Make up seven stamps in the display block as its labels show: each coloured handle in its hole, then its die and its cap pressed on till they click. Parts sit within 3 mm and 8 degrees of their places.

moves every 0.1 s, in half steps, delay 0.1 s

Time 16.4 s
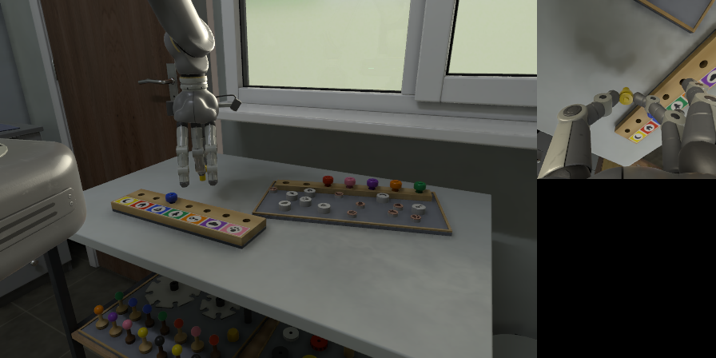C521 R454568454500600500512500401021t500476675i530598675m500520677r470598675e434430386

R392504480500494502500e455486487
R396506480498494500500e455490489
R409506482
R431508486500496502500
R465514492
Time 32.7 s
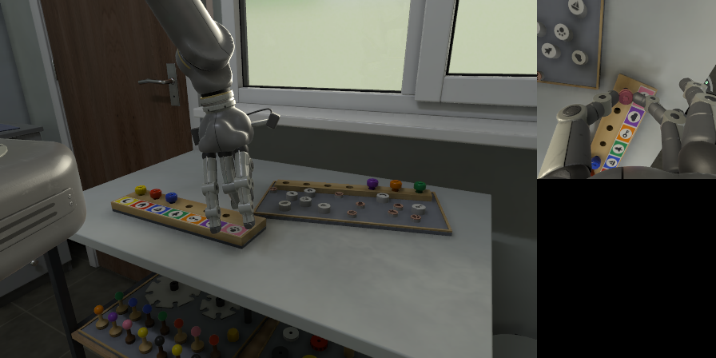C521 R486573411520598497484500401021t500476675i530595676m500520677r470597676e426423380

hold
hold
R500504500
R500508500
R502514500
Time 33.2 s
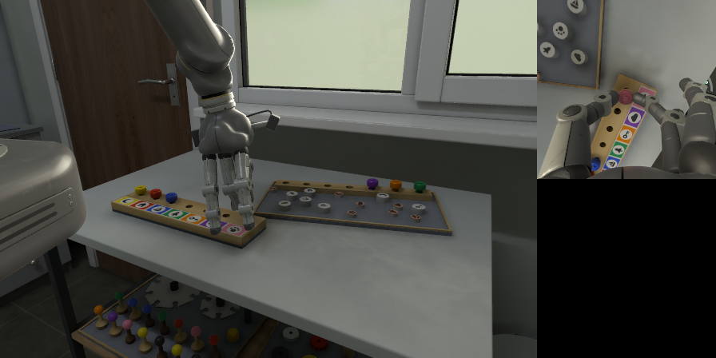C521 R485574411520598497484500401021t500476675i530595676m500520677r470597676e426424381

R502518500
R500522500
R498522500
hold
R500504498
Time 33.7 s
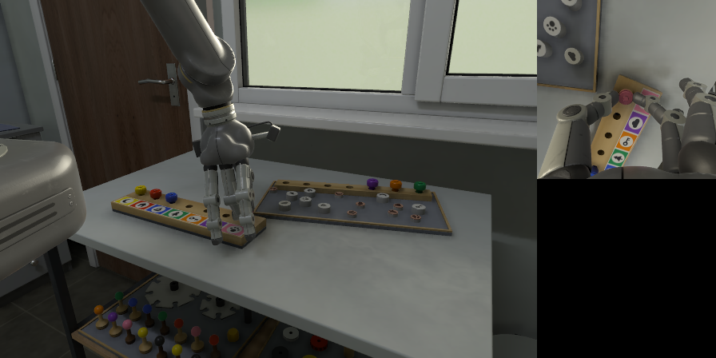C521 R486578411520598497484500401021t500476675i530595676m500520677r470597676e428427384

hold
hold
Rt500510497m500485495
R500502500t500503499m500495498
R500500500t500499500m500501500
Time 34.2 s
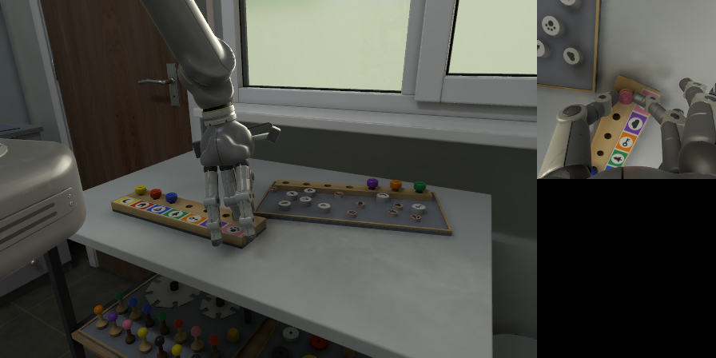C521 R486579411520598497484500401021t500476675i530595676m500520678r470597676e428427384

Rt500498500m500502500
R500496500t500496500m500502500
R500490500t500496500m500503500
R500474500t500493500i500513493m500508500r500513492
R504460502t500495500i500520489m500507500r500520487
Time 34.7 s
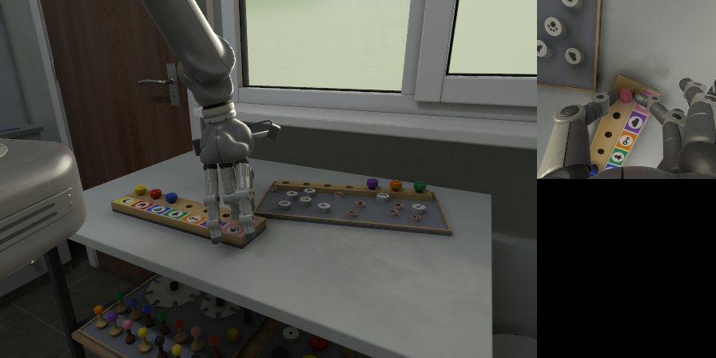C521 R486577411520598497484500401029t500471675i530595676m500524678r470598675e427427384

R521466512500494500500r500520487
R544482523500486500500i500517489r500514490
R570492538500478500500i500511492r500509493
R587492548500474500500i500508493r500506495
R593494550500472500500i500503497e578520509
